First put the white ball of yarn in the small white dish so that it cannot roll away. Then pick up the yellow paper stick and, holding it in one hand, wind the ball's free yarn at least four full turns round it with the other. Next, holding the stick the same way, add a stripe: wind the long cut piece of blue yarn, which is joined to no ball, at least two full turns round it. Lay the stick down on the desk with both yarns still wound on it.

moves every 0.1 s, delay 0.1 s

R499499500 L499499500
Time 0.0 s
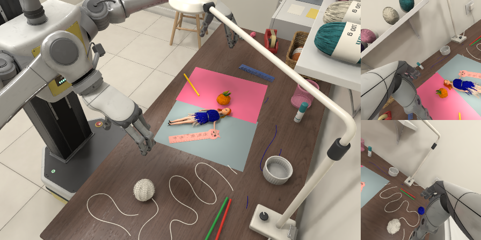C549 R469629350500600500588500453104t509490633i525612635m507613635r489613631e377617319 L531639467500600500412500547104t509510633i525388635m506387635r489387631e496633556

hold
Lr499511501
Lr499545493
Li501500500r500564468
Lr501555443
Lr502526449
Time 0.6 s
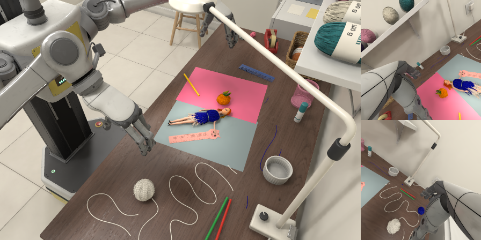C549 R469629350500600500588500453104t509490633i525612635m507613635r489613631e377617319 L531639467500600500412500547104t509510633i525388635m506387635r487431623e496633556

hold
hold
R499500501 L500501500t500498501i500501500r500500497
R499506500500499500500t501503501i500497501m500496500r500496500 L505510496499501499500t501494501i500504501m500504500
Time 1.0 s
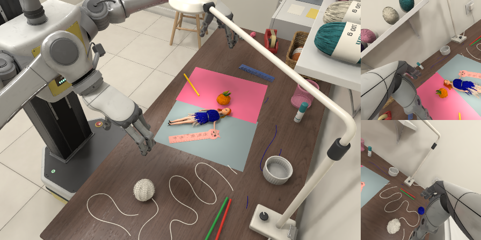C549 R469629350500600500588500453104t509490633i525612635m507613635r489613631e377617319 L531639467500600500412500547104t509510633i526388635m506387635r489457573e496633556

R499513500t501507501i500493501m500493500r500493500 L511520492499502497500t501491501i500508501m500507500
R500519499500498500500t502510500i500490500m500490500r500490500 L518531487498503496500t502490500i500510500m500510500
R500523499500497500500t500504501i500499500m500499500r500495500 L522537484497503496500t501493500i500511500m500511500
R500524499500497500500t500515501i500494501m500495500r500496500 L524539481497503496500i500509499m500511500
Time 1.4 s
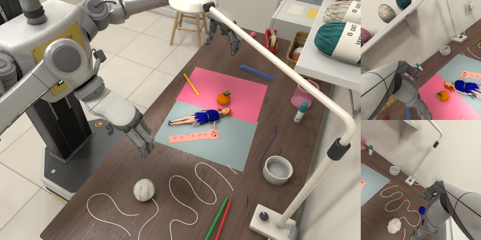C549 R469634349500600500589500455092t510497634i525605636m506606635r489606631e376619318 L537647464503600499413503549090t510502635i526396636m506394635r489457571e497638555

R499524499500498500500t500500499i500500499m500498500 L523538477497503495500t500498499i500509500m500511500
R499525499500498499500t500499499i500498499m500495500r500498500 L520531468497503495500t501494500i500510500m500511500
R500525499500497499500t499496499i500500499m500498500 L517523460497503495500t501491500i500511500m500511500
R500525498500497500500t500508501i500496501m500496500r500499500 L515515454497503496500t502490500i500511500m500511500
